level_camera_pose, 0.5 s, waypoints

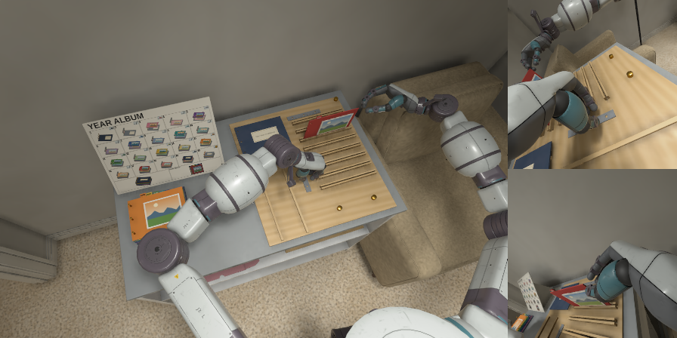R 430 924 720, -91 31 -27, -29 -1 96, 12, tips 21 42 154, 30 74 154, 6 75 154. L 199 1030 475, 1 100 0, -95 1 -31, 13, tips 22 -41 154, 30 -75 154, 6 -75 154. Base. Camera 1080, 0 90 44, 100 0 0
R607731430409531473471499596012t500500500i500500500m500500500 L550758369501600500405501469013t500500500i500500500m500500500 B500500500

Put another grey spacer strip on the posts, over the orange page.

R596734427409531473471499596012i500499500 L549763369501600500403501474013
